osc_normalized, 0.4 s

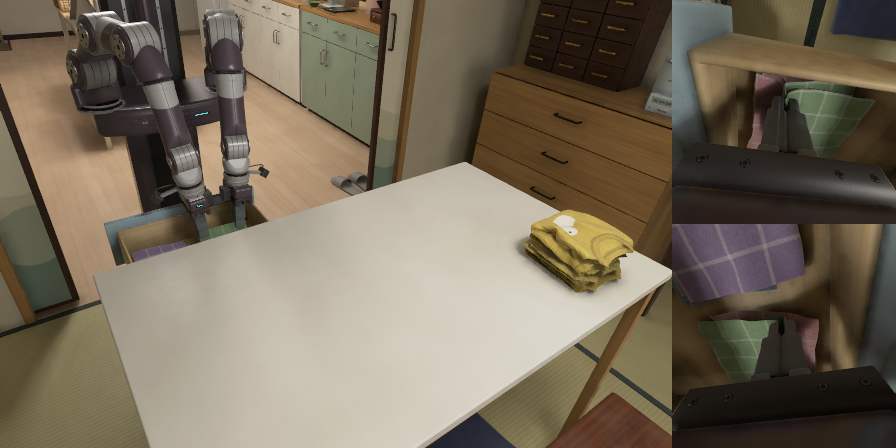R 452 -54 696, 4 8 -100, -100 0 -4, 5. L 451 51 696, 6 -7 -100, 100 1 6, 5. Base. Camera 1497 -314 1420, -69 46 -56, 53 85 4

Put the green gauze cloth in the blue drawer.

[-0.055, 0.000, -0.013, 0.003, -0.030, 0.000, 0.87, -0.056, 0.003, -0.013, -0.006, -0.033, -0.014, 0.86, 0.000, 0.000, 0.000]
